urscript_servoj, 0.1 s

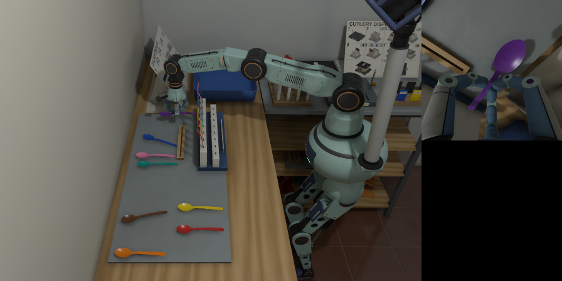R joints 16 70 31 5 74 65, 671 -182 896, 0 5 -100, 13 -99 -5, 7, tips 0 -15 132, 8 5 131, -9 5 131. Torso joints 303. Base. Camera 531 1266 1973, -1 -76 -65, -100 0 2
servoj([0.2776, 1.2138, 0.5479, 0.0803, 1.2962, 1.1405])
rq_move(242)
set_thumb([0.000, -0.015, 0.132])
set_index([0.008, 0.005, 0.131])
set_middle([-0.009, 0.005, 0.131])
set_torso([0.303])
set_base([0.000, 0.000, 0.0000])

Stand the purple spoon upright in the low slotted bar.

servoj([0.2608, 1.1182, 0.6377, 0.1277, 1.2420, 1.1576])
rq_move(255)
set_thumb([0.000, -0.009, 0.128])
set_index([0.007, 0.000, 0.130])
set_middle([-0.009, 0.001, 0.131])
